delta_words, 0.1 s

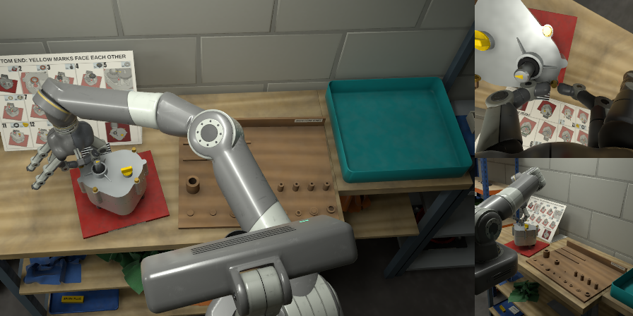R -371 1273 794, 0 100 0, -92 0 -40, 11, tips 0 -18 158, 30 124 157, 0 16 160, -30 124 157. Base. Camera 1441, 4 84 54, 100 -4 0

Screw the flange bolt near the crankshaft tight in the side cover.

R down 2 ccw 15 open 1t500500500i500500500m500500500r500500500 B500500500
